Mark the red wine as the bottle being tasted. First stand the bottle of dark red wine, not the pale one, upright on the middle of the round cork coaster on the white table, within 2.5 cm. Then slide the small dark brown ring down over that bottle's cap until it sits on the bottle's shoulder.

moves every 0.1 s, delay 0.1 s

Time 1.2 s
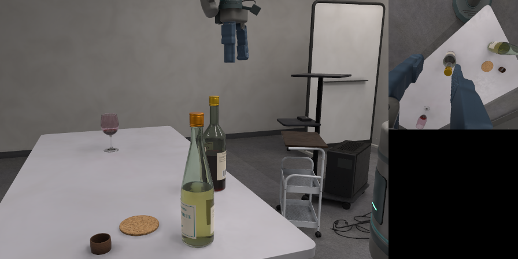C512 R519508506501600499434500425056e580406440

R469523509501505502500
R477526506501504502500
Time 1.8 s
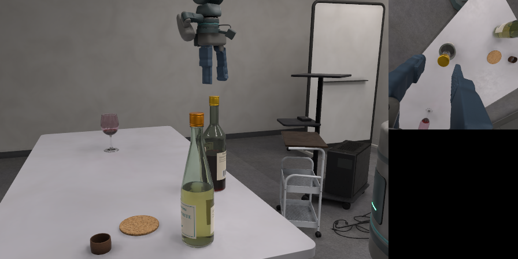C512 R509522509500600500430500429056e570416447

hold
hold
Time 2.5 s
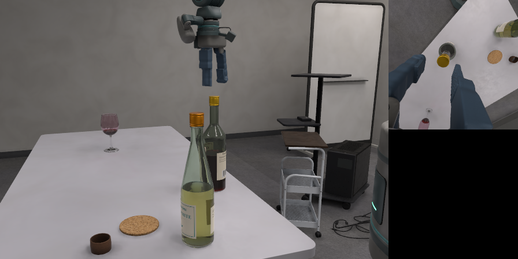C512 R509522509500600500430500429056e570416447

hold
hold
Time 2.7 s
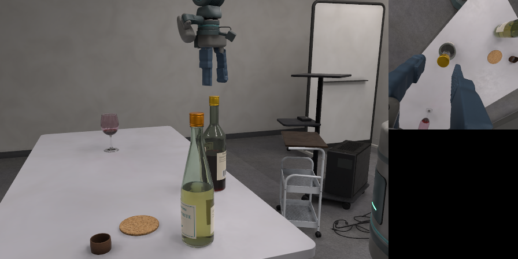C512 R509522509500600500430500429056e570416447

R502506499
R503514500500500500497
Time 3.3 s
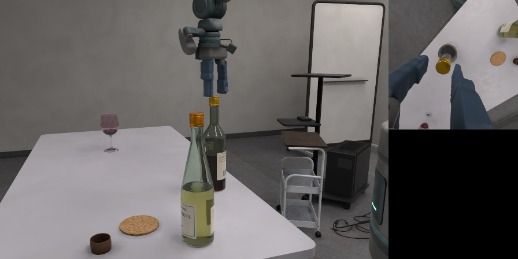C512 R511534510500600500430500429051e568420450

R502515500
R502511499
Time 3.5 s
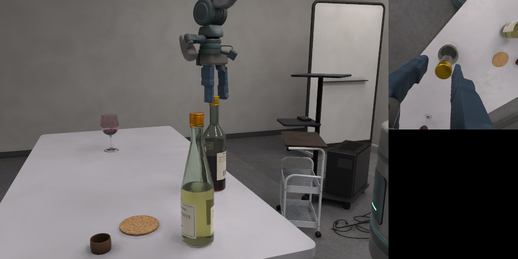C512 R511537510500600500430500429051e567421451

R501505499
hold
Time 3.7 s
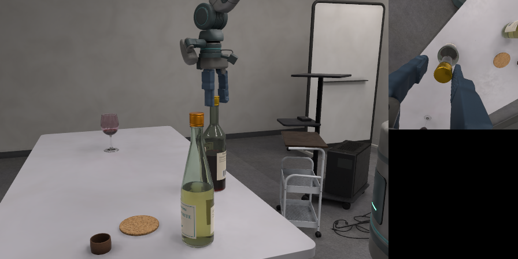C512 R511538510500600500430500429051e567422451

hold
R501498498500500500460
R501498498500500500460
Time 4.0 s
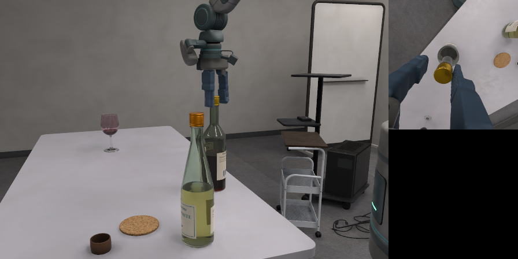C512 R511538510500600500430500429051e567422451

R500499499500500500460
R500499499500500500460
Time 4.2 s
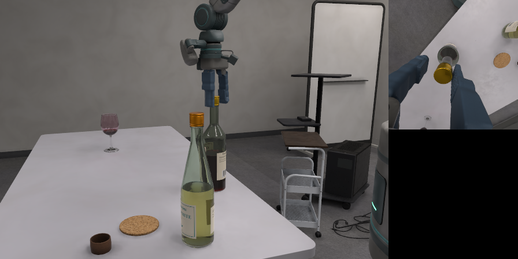C512 R511538510500600500430500429035e567422452

R500499498500500500490
R500499498500500500490
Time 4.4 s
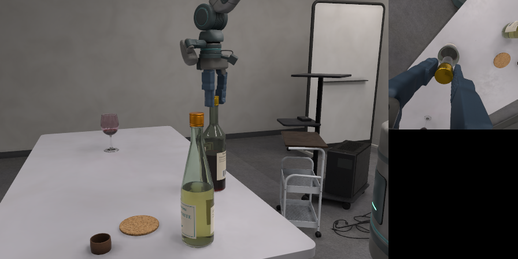C512 R511538510500600500430500429032e567422452

R500499498500500500490
hold
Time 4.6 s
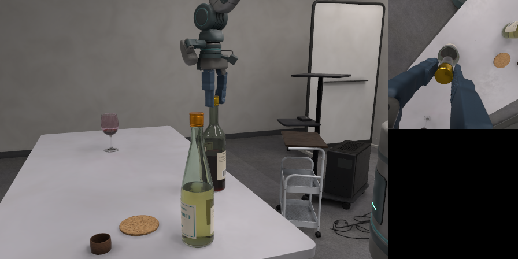C512 R511538510500600500430500429032e567422452

hold
hold
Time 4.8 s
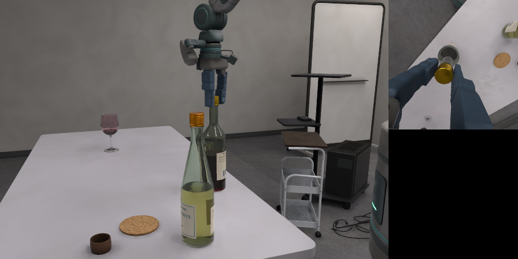C512 R511538510500600500430500429032e567422452

hold
R500490498
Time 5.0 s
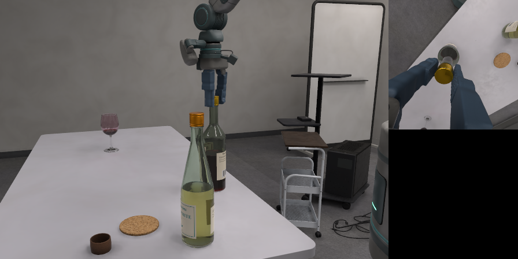C512 R511538510500600500430500429032e567422452

R498481496
R494474490501501501500
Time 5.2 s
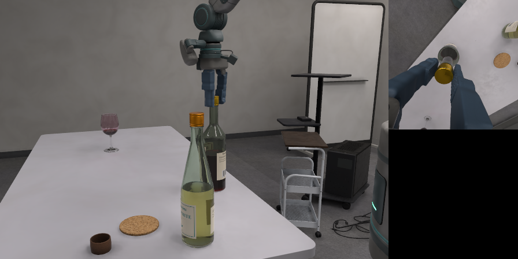C512 R511537510500600499430500429032e567421451

R489472484501502500500
R482478476501503500500
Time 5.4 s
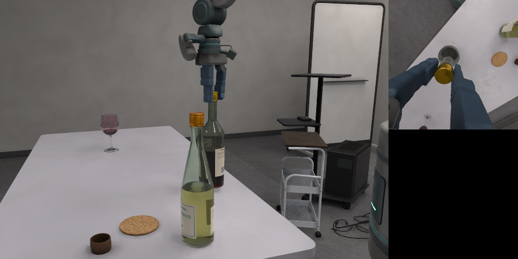C512 R509531507500600500429500430032e568418448

R476486471500504500500
R471493464500505500500
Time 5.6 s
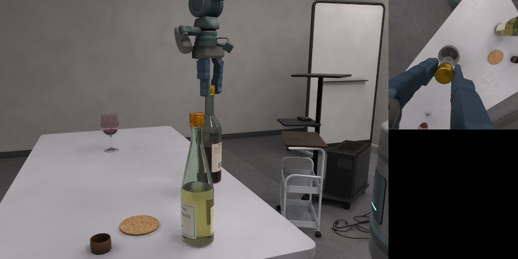C512 R505529503500600500427500431032e566417444

R468495460500506500500
R466496457500507500500
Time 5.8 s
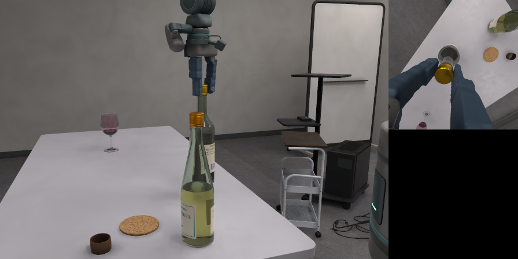C512 R496528493500600500424500435032e563417441

R466496457500508500500
R467496458500508500500
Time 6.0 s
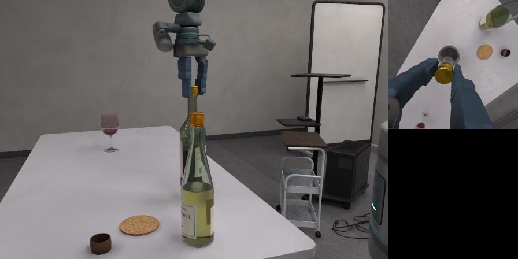C512 R491529486501600500421500439032e559418437

R467496458500508501500
R467497458500508501500
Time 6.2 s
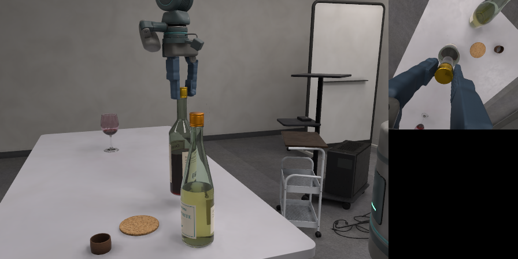C512 R483529477501600500417501444032e555419433

R466497458500507500500
R467497459500506500500
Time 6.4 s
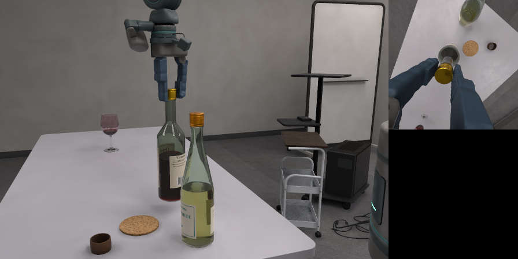C512 R474529466500600500414500450032e551421429

R468497460500506500500
R473499465500504500500
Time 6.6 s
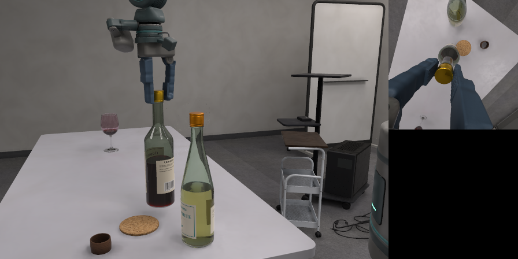C512 R467529458501600500411501454032e547423425

R478502472500502500500
R486505482
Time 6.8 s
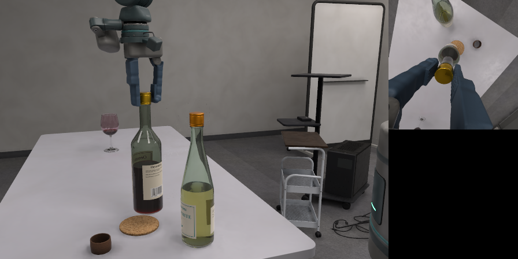C512 R463530452501600500411501455031e544426422

R493506490
R499502496
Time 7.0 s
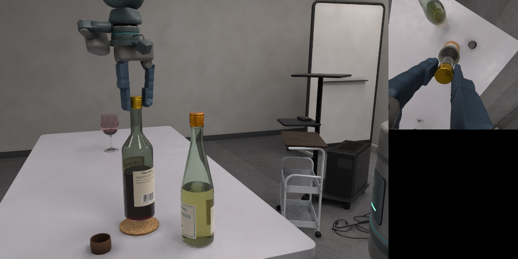C512 R459532449501600500411500455031e542428421

hold
hold
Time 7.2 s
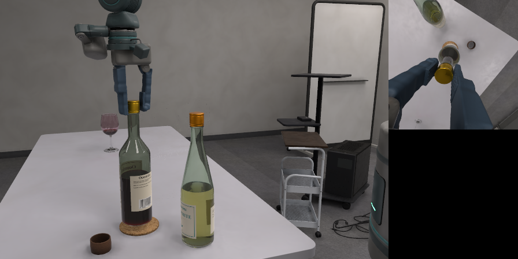C512 R459533448501600500411500455031e542428421

R502496501501501500500
hold
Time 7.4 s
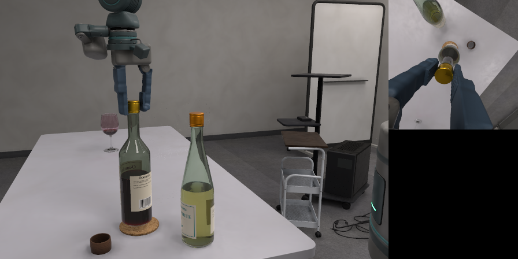C512 R459533448500600500411500455031e542428421

hold
hold
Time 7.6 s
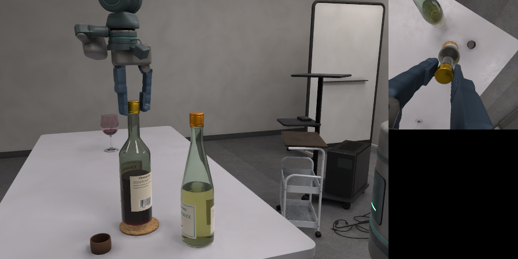C512 R459533449500600500410500456031e542428421

R502495500
R502495501
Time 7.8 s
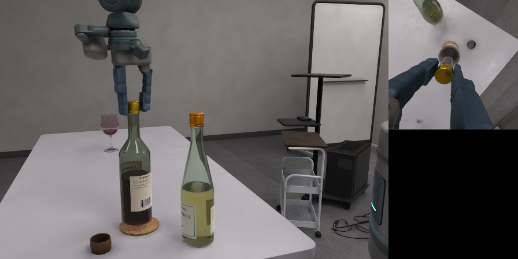C512 R459533449500600500410500456031e542428421

R503495501
R503495501
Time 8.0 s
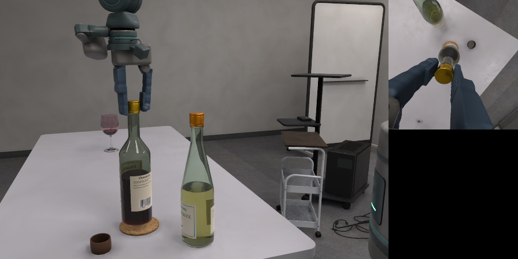C512 R459533449500600500410500456031e542428421

hold
hold
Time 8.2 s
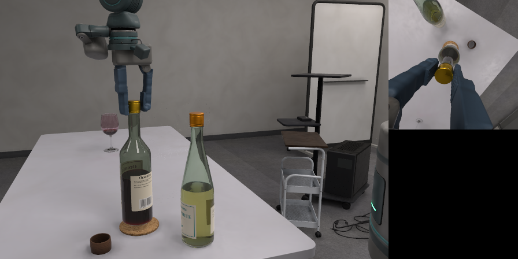C512 R460533449500600500410500456031e542428421

hold
R501500500
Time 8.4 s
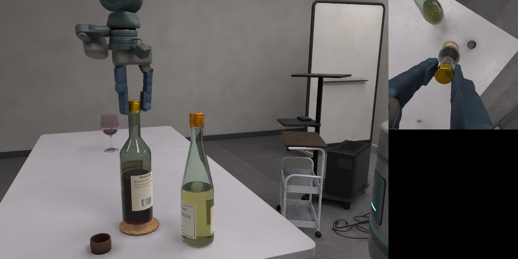C512 R459533449500600500410500456031e542428421

R502504500
R502505500
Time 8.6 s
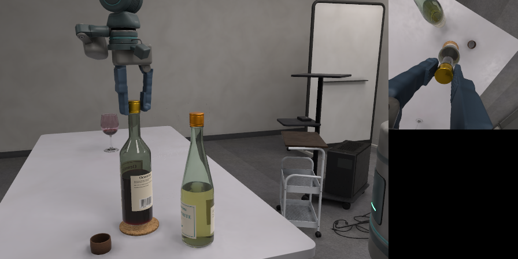C512 R459535449500600500410500456031e542428421

R502504500
hold
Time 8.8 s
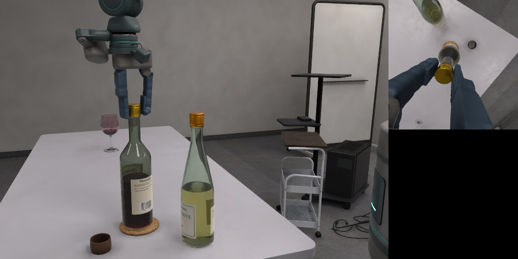C512 R460537449500600500410501456031e541429421

hold
hold
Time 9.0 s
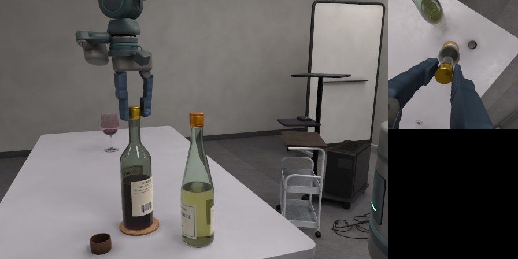C512 R460537449500600500410501456031e541429421

R501500501500500500534
hold
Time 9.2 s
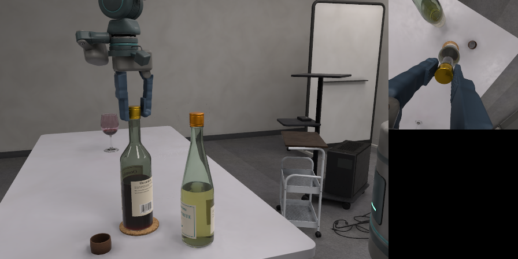C512 R459537449500600500410501456031e541429422

hold
R502500500
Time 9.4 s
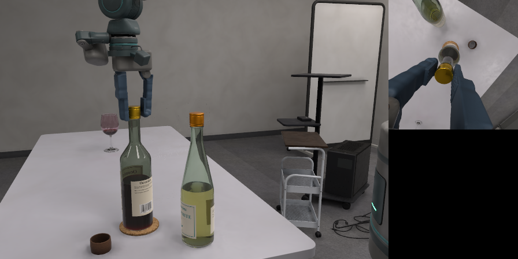C512 R459537449500600500410501456050e541430422

hold
hold
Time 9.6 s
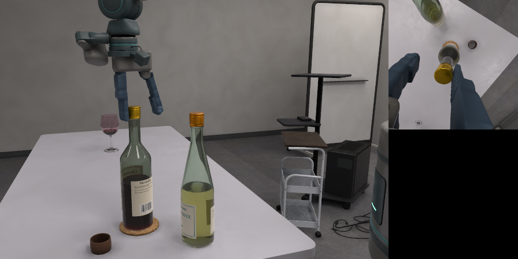C512 R459537449501600500410501456066e541430422

R500496499
R498492498
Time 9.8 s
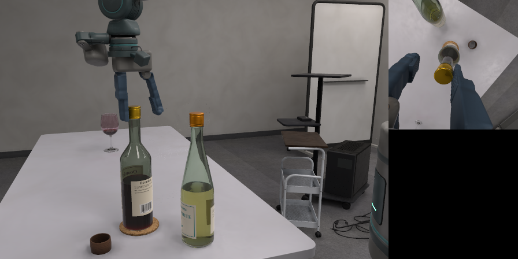C512 R459537449501600500410501456066e541430422

R497482497
R499469498
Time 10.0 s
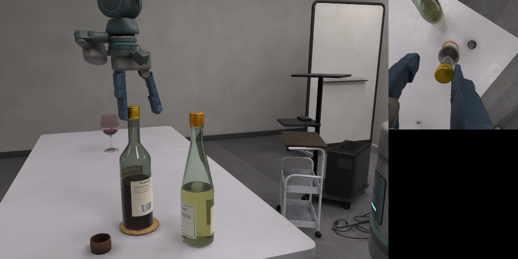C512 R458534448501600500410501456066e541429421

R499461498
R498459495
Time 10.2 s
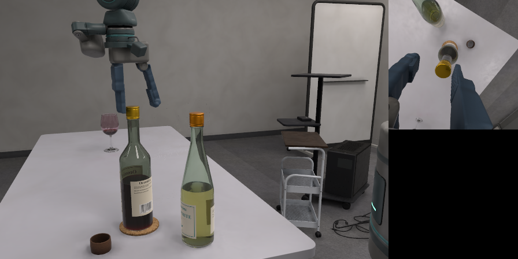C512 R458528448500600501410501456066e543426420

R491465487500502500500
R483476477500503500500
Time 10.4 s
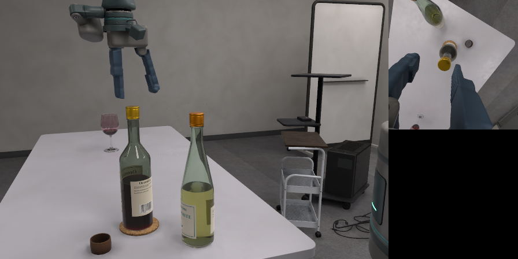C512 R457519447500600501410500456066e544425419

R477490470500504500500
R475502467500505500500
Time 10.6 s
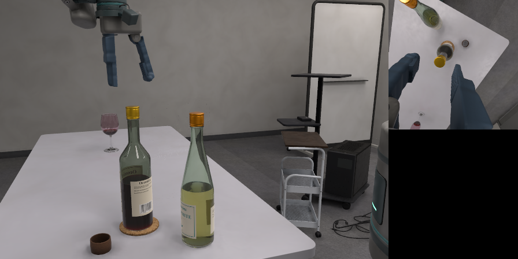C512 R452515441500600501409500459066e541428416

R476515469499506500500
R480529473499507500500
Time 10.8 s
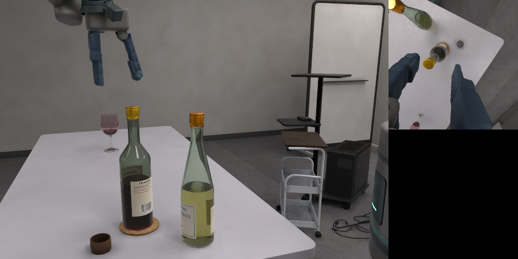C512 R446517434501600501407501463066e536433413

R484540479500507501500
R488547485500507501500
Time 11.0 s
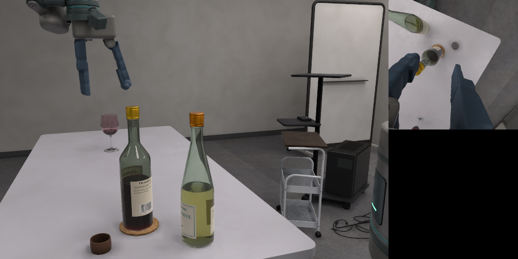C512 R442524429501600500405501468066e532439411

R493552489500508501500
R496554493500508501500
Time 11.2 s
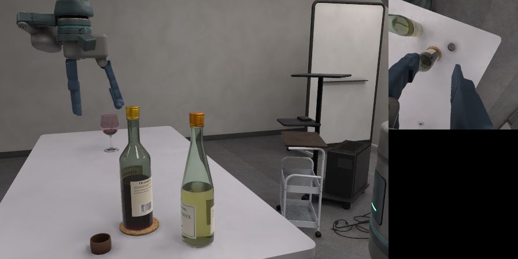C512 R439538425501600501403501474066e529445410

R497554495500508501500
R498554497499507501500
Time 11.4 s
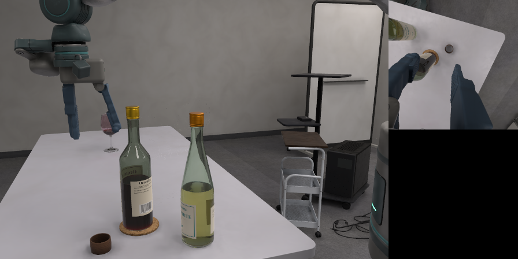C512 R438547424501600501402501479066e526451410

R499555498499506501500
R500555499500505501500
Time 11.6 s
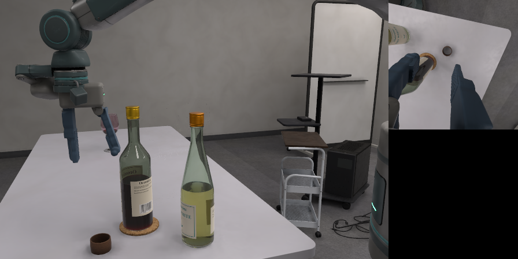C512 R438562423501600500401501485066e524458410

R501553499
R502551500500501501500
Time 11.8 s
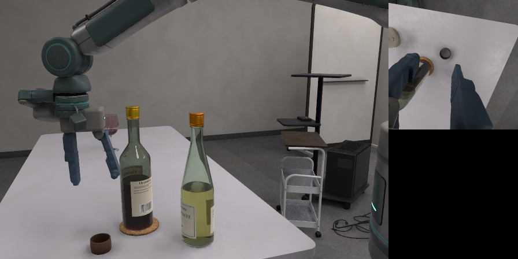C512 R437572423501600500401501487066e522466410

R501543501
R501532501
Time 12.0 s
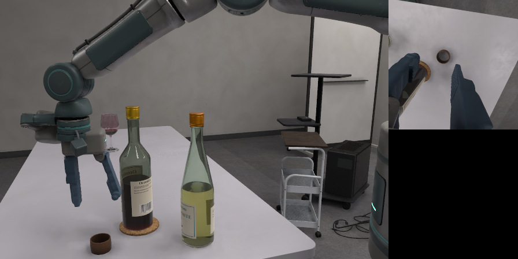C512 R438585423500600500401500487066e520473411

R501518500
R502506500
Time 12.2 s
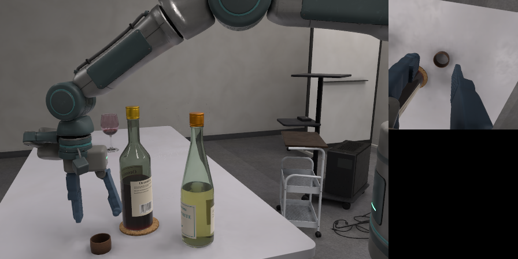C512 R438590423500600500401500487066e520477411

hold
hold
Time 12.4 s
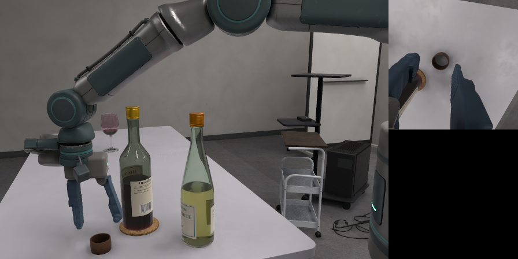C512 R437590423500600500401500487066e520477411

hold
R502509502
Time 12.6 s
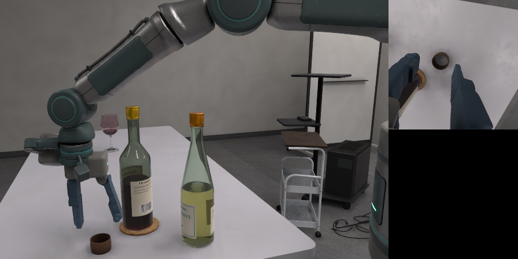C512 R438590423500600500401500487066e520477411

R504520503500500500497
R506527503
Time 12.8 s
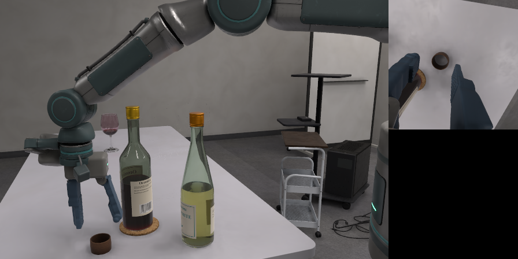C512 R438594424500600500401500487066e519480411

R506527502
R505522502
